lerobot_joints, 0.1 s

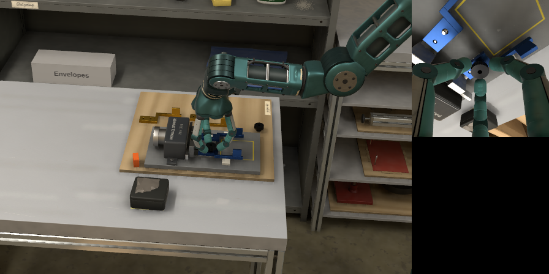R joints -54 30 67 -35 -86 -107, 406 354 959, -5 2 -100, -94 34 6, 29, tips 0 -23 152, 19 11 152, -20 11 152. Torso joints 845. Base. Camera -679 1230 1925, 65 -51 -56, -60 -80 3
{"j1.pos": -53.9, "j2.pos": 29.5, "j3.pos": 66.8, "j4.pos": -35.2, "j5.pos": -85.7, "j6.pos": -106.7, "grip.pos": 19, "thumb_x.pos": 0.0, "thumb_y.pos": -22.9, "thumb_z.pos": 152.0, "index_x.pos": 19.5, "index_y.pos": 11.2, "index_z.pos": 152.4, "middle_x.pos": -19.6, "middle_y.pos": 11.3, "middle_z.pos": 152.0, "t1.pos": 845.3, "forward.pos": 0.0, "left.pos": 0.0, "turn_left.pos": 0.0}

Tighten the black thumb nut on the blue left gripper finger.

{"j1.pos": -52.5, "j2.pos": 24.6, "j3.pos": 74.6, "j4.pos": -28.4, "j5.pos": -74.3, "j6.pos": -129.1, "grip.pos": 20, "thumb_x.pos": 0.0, "thumb_y.pos": -23.0, "thumb_z.pos": 151.9, "index_x.pos": 19.9, "index_y.pos": 10.9, "index_z.pos": 152.5, "middle_x.pos": -19.5, "middle_y.pos": 11.7, "middle_z.pos": 152.0, "t1.pos": 845.3, "forward.pos": 0.0, "left.pos": 0.0, "turn_left.pos": 0.0}
